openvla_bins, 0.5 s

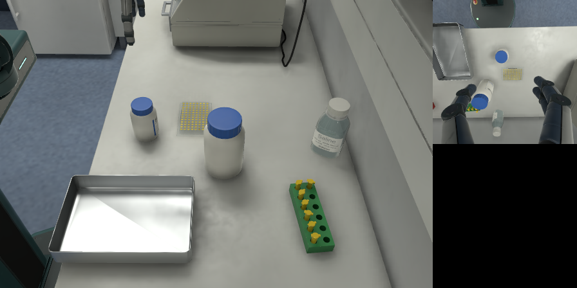R -163 -239 767, 0 69 73, -2 -73 69, 90, tips 0 -53 123, 10 51 124, -10 51 124. Camera 689, 1 -69 -72

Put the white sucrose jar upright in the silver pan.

124 182 176 128 115 112 166 128 133 128 128 119 127 128 119 127
